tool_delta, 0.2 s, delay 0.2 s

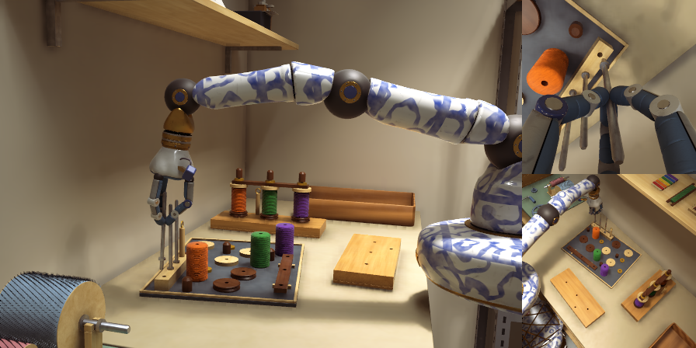R -193 252 1066, -15 99 1, -99 -15 0, 3, tips 0 -9 146, 9 5 146, -8 5 146. Base. Camera 1189, 0 14 99, 100 -2 0

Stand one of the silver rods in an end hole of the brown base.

R489467428496500500497t500512494i485492491m515492490 B500500500
